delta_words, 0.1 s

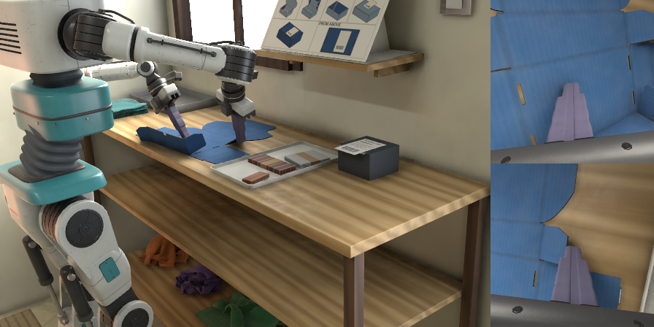R -44 516 1706, 5 90 43, 60 31 -74, 0. L -229 533 1825, 45 84 -32, 51 -53 -68, 0. Base. Camera 1350, -2 33 94, 100 6 0

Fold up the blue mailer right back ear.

R left 19 up 7 away 23 tipnear 5 ccw 2 tipleft 4 L left 7 down 24 tipaway 1 tipleft 2 open 1 B500500500
